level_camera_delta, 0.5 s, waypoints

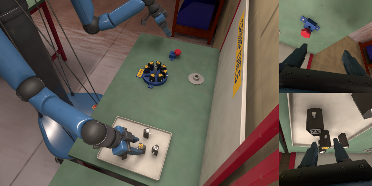R -13 738 328, 60 79 14, -23 0 97, 43. L 157 655 1005, 52 85 9, -16 0 99, 94. Camera 800, 0 78 63, 100 0 0

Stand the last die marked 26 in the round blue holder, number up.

R505514501500501500500
